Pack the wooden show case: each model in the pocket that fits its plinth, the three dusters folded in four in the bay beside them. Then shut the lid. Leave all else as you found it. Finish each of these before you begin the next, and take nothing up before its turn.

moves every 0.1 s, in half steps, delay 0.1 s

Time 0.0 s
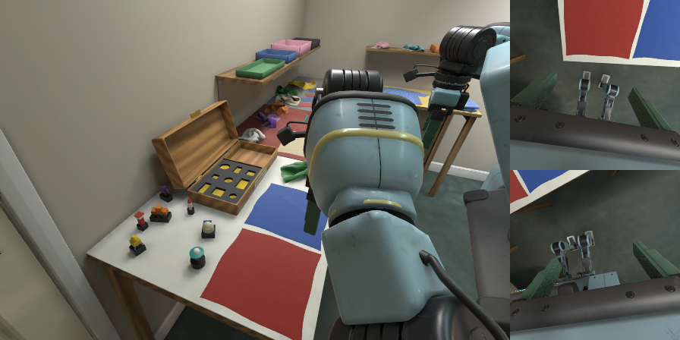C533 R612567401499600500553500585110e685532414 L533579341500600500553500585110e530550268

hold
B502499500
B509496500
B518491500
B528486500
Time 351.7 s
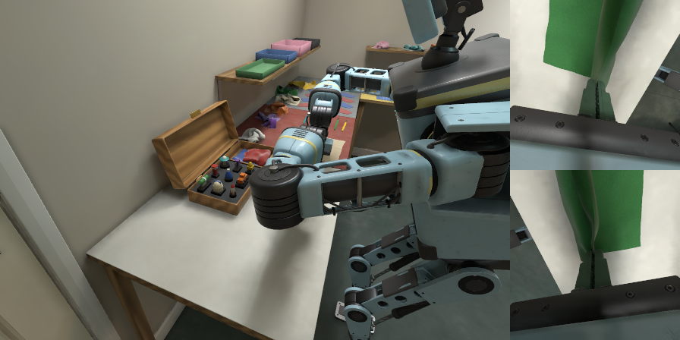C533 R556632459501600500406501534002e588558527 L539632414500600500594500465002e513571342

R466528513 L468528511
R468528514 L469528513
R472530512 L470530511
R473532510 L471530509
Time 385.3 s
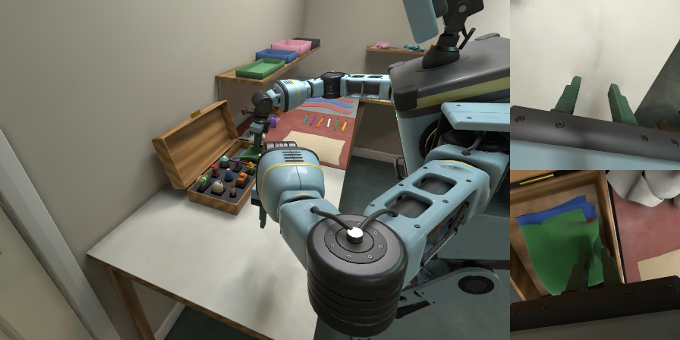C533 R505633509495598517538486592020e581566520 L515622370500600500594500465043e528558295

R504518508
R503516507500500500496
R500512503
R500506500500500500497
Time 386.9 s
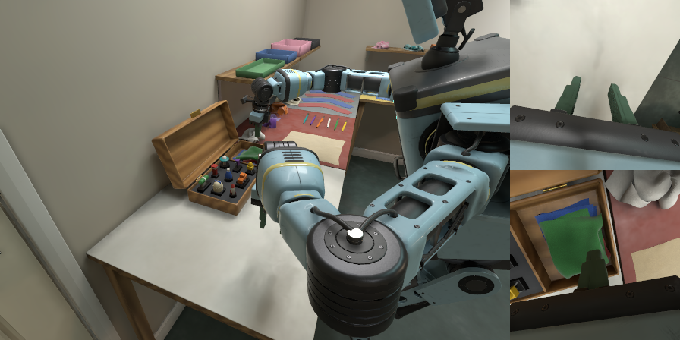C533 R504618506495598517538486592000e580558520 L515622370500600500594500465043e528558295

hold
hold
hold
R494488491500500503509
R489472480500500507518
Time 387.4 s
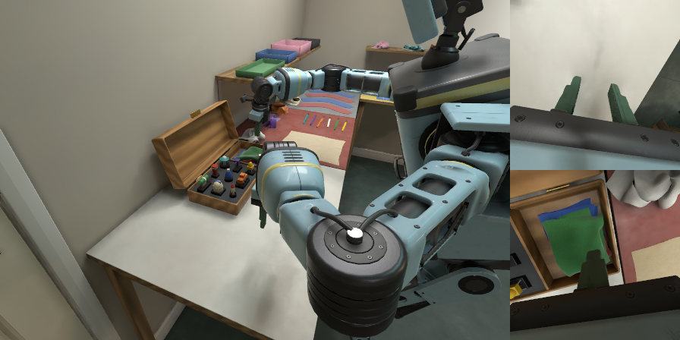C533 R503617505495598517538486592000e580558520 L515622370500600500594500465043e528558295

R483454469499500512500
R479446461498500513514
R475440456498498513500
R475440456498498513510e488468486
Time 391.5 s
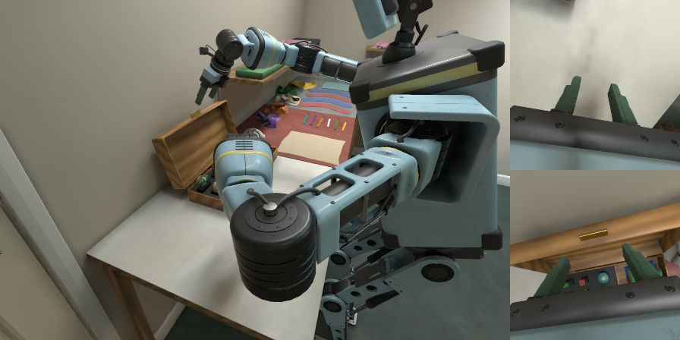C533 R453573481454587518537500593080e546539506 L494622378500600500594500465043e508558303

R474526509
R474526509500500500497
R475528507
R477528508
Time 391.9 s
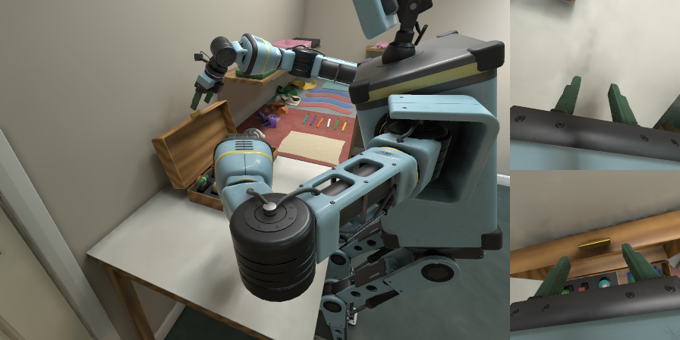C533 R447579483454587518537500593077e543542502 L494622378500600500594500465043e508558303

R479530510
R479530510
R483526507502500501500
R487522505
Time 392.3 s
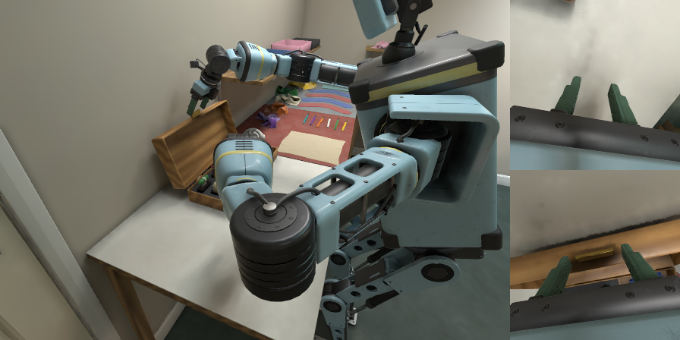C533 R443585484454587519537500593077e541546498 L494622378500600500594500465043e508558303

R490516503
R494510501
R497504500
hold
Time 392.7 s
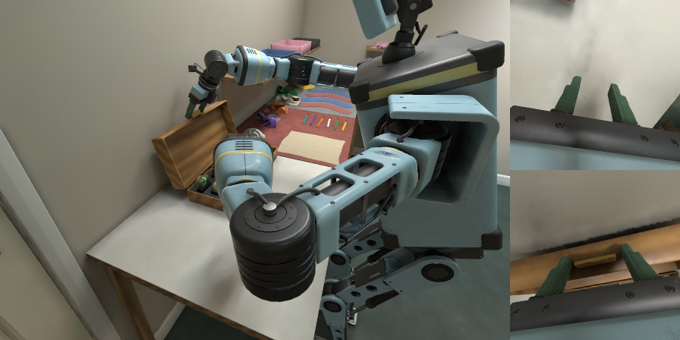C533 R441588485454587519537500593077e541547497 L494622378500600500594500465043e508558303

hold
R501500498499500502495
R502500497
R501500498500500500495
hold
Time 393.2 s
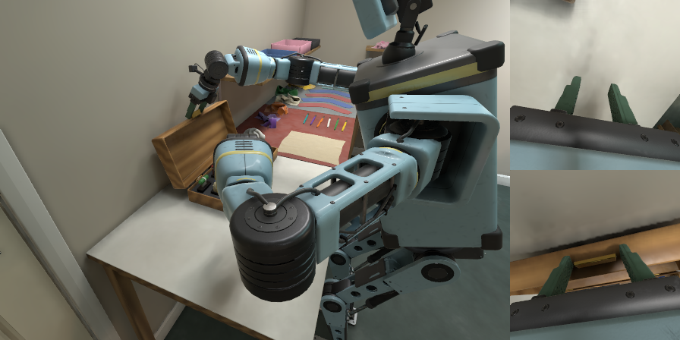C533 R442588485453586519537500593069e541547497 L494622378500600500594500465043e508558303

R498500499500500500495
hold
R500500500500500500495
hold
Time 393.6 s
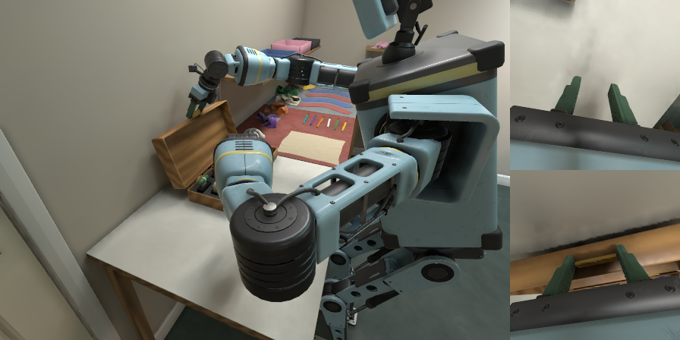C533 R442588485453586519537500593060e541547497 L494622378500600500594500465043e508558303

R501500498500500500495
hold
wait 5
R505498496
R511496495
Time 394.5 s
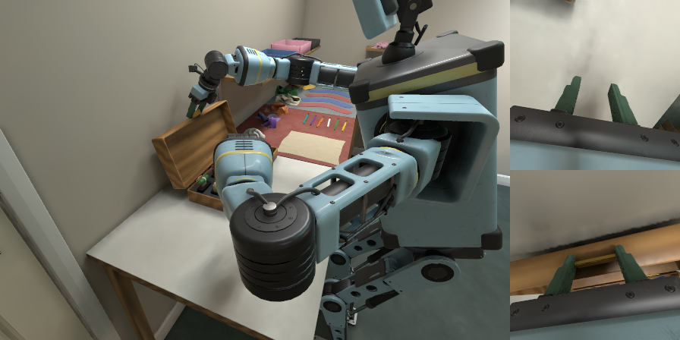C533 R442587484453586519537500593060e541547498 L494622378500600500594500465043e508558303

R517492493499500502500
R521492490500502503500
R528490488500502503500e514488532
R532490486500500503500
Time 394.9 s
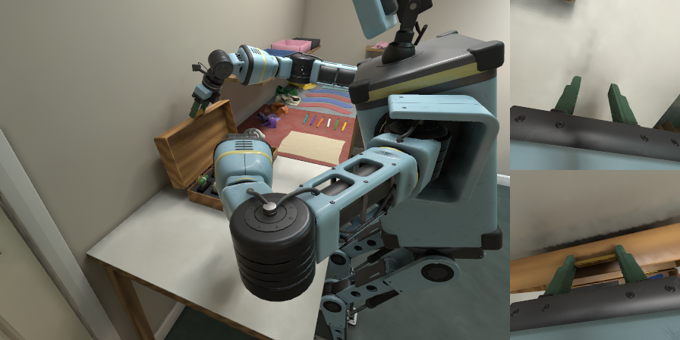C533 R446586483451585520537499593060e543546504 L494622378500600500594500465043e508558303

R535490485499500504500
R535492485499502504500
R536494484499502504500
R539494483499502504500
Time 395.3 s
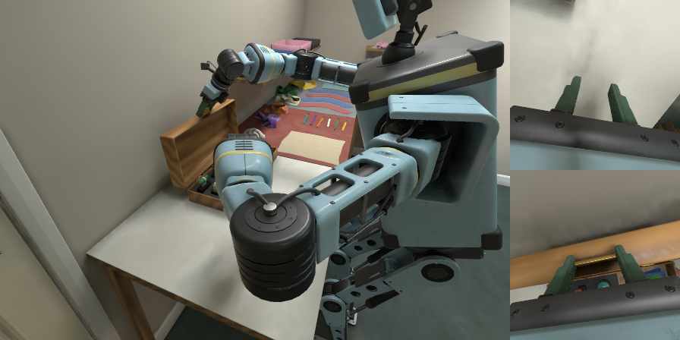C533 R453584480448583521537500593060e547544511 L494622378500600500594500465043e508558303

R540496481499502504500
R539498483499500504500
R539500483500500503500e513492519
R536502484500500503500
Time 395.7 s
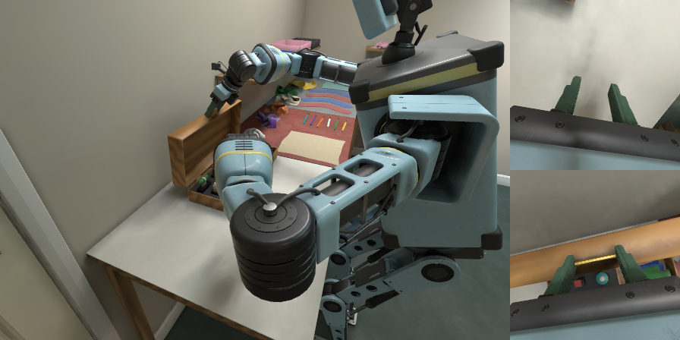C533 R462583476445581523537500593060e550544516 L494622378500600500594500465043e508558303

R532502486499500504500
R528504488499500504500
R521504490
R516504491499500502500
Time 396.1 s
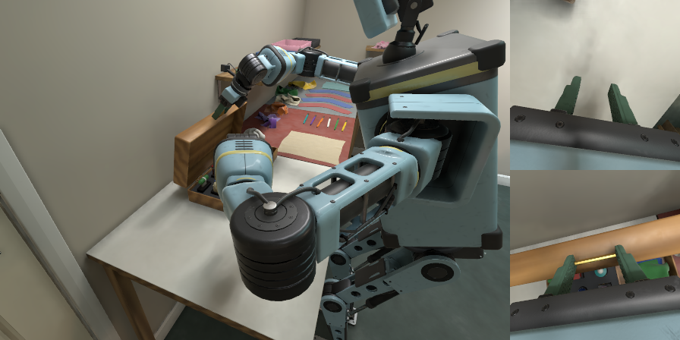C533 R468583474443579523537500593060e552544519 L494622378500600500594500465043e508558303

R509502494
hold
hold
R505502496499500502492
R512504494500498503500
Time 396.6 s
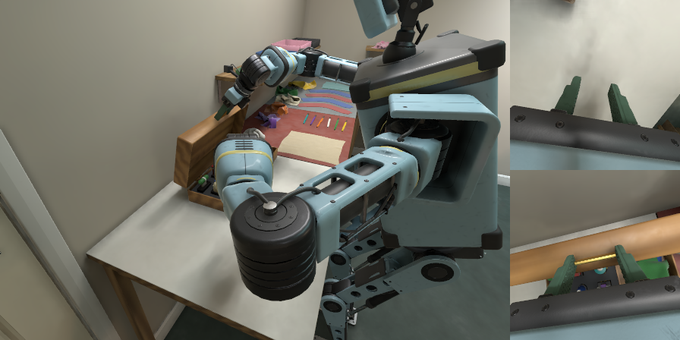C533 R469584473443578524538500593060e552544519 L494622378500600500594500465043e508558303

R519506491500498503500
R525510488500500503500
R530512485499500504500
R536516484501500506500e506502509
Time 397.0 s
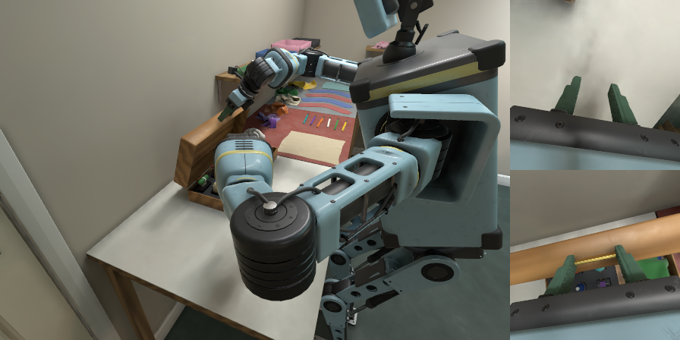C533 R474585472440576524537500593060e554545521 L494622378500600500594500465043e508558303

R539518483501500506500
R540522481501500506500
R537524482501500506500
R537526482500500503500
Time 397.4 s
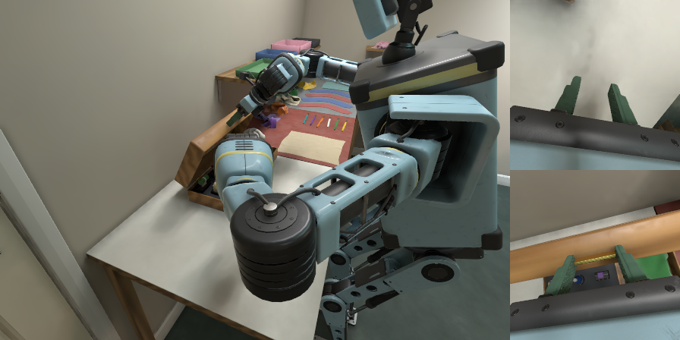C533 R482588468436573526537500593060e555546522 L494622378500600500594500465043e508558303

R536528484500500503500
R535530485501500506500
R533532484501500506500e498514499
R532534486501500506500e496514495
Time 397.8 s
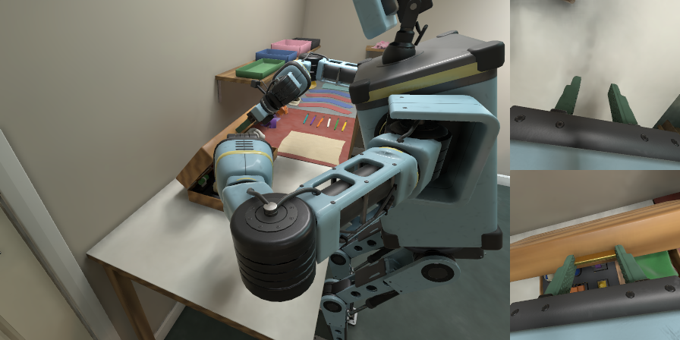C533 R490593465433570527537500593060e555549523 L494622378500600500594500465043e508558303

R530536485501500506500
R529538486502500504500
R525536488502500504500
R522536489502500504500
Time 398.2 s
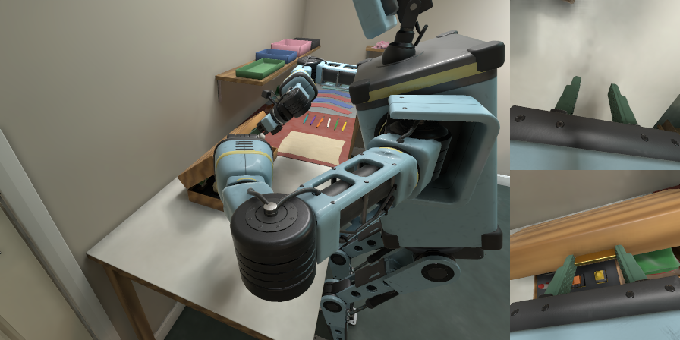C533 R497600462430566528537500593060e554554522 L494622378500600500594500465043e508558303

R520536489501500506500
R517534493502500504500
R512528494500500503500e496514492
R508522496500500503500
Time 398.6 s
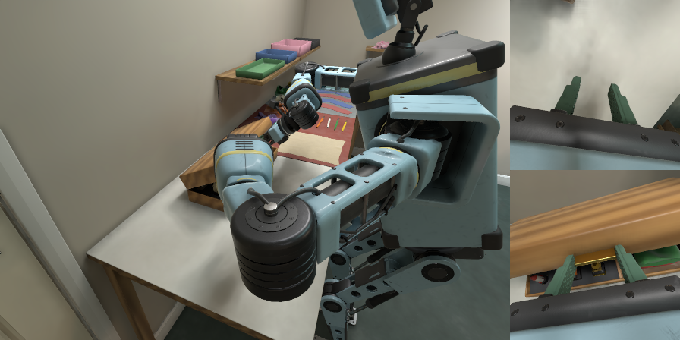C533 R502607460428563529537500593060e553558520 L494622378500600500594500465043e508558303

R502512497
hold
hold
R500506500
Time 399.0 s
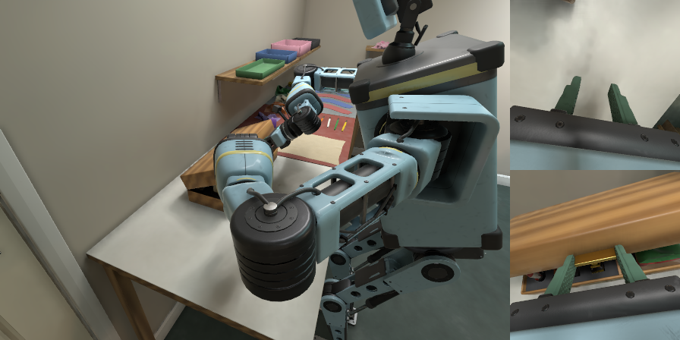C533 R503609460427562529537500593060e552559519 L494622378500600500594500465043e508558303

R503512500498502499500
R506518499500502500500
R507522497500502503500
R510530497
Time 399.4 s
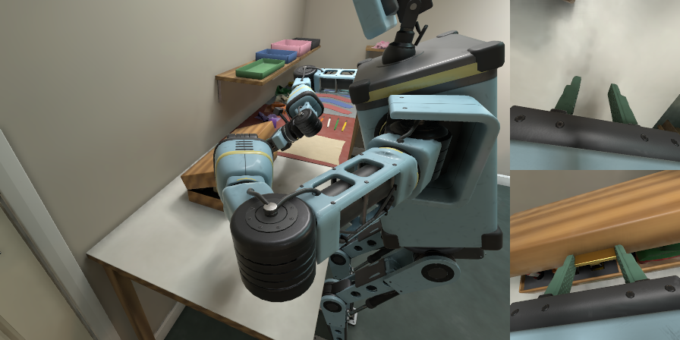C533 R505612459426561529537501593060e552562519 L494622378500600500594500465043e508558303

R510534497503502502500
R510534497502502504500e495518487
R510534497502502504500
R507530497502502504500
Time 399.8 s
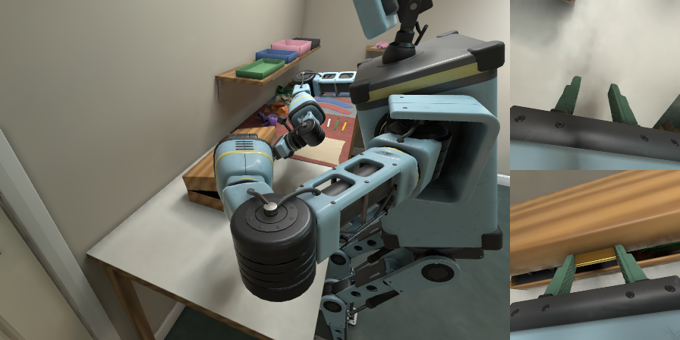C533 R507619458425558530537501593060e552566517 L494622378500600500594500465043e508558303

R507530497
R506528499503500502500
R506526499
R503524500502502501500
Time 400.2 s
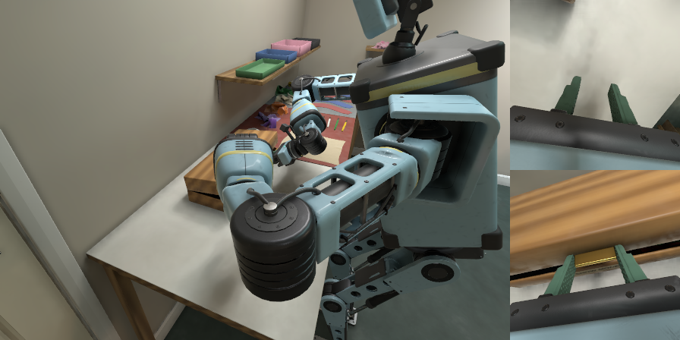C533 R509625458423556530537501593060e552571515 L494622378500600500594500465043e508558303

R503518500502502501500
R502514501
R502512501e496502495
hold
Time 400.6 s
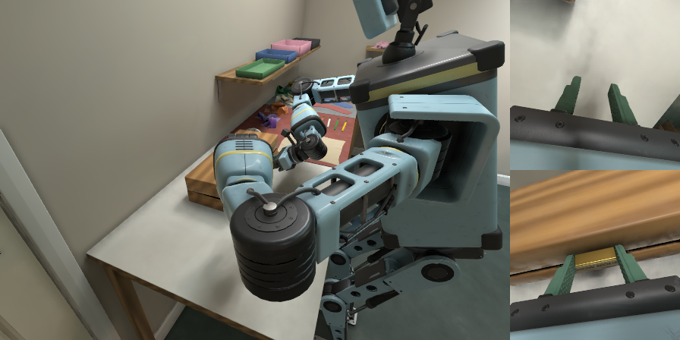C533 R509628457422555530537501593060e552573514 L494622378500600500594500465043e508558303

hold
hold
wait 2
R500504503502502501500
R502506504
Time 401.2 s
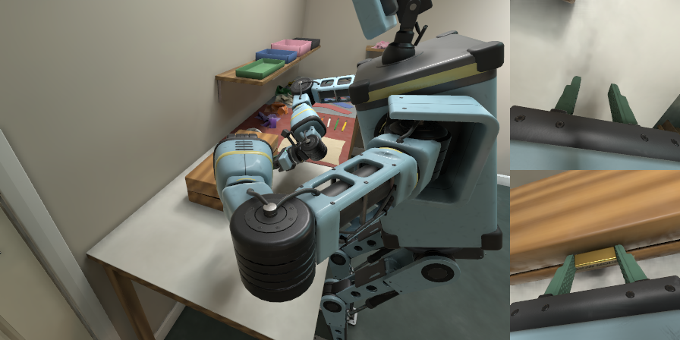C533 R509628457422555530537501593060e551573514 L494622378500600500594500465043e508558303

R502506504502504501500
R502506504503504500500
R502508504
R502508504
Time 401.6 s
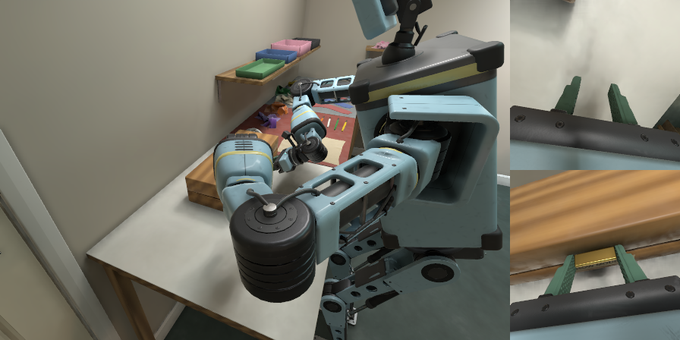C533 R509629457421553531537501593060e551574513 L494622378500600500594500465043e508558303

R502508504
R502506504
R502506504503504500500
R502506504
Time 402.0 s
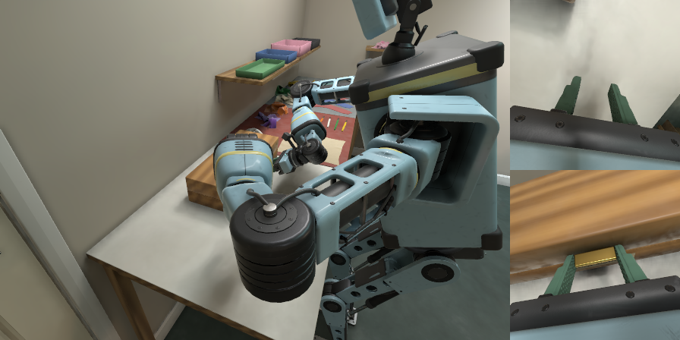C533 R509630457421553531537500593060e551575513 L494622378500600500594500465043e508558303

R502508504
R502510504
R502500501500500500500
hold
